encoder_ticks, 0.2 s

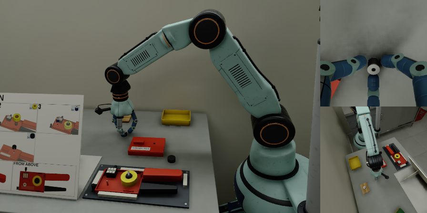R joints 8 20 92 2 57 81, 497 -73 23, 1 0 -100, 0 -100 0, 25, tips 0 -20 146, 18 10 146, -18 10 146. Torso joints 143. Camera 237 656 508, 13 -89 -44, -99 -13 -3
2142,2272,3091,2068,2694,2972,25,0,-20,146,18,10,146,-18,10,146,143

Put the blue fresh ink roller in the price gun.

2142,2272,3091,2068,2694,2972,28,0,-22,147,19,11,147,-19,10,146,143
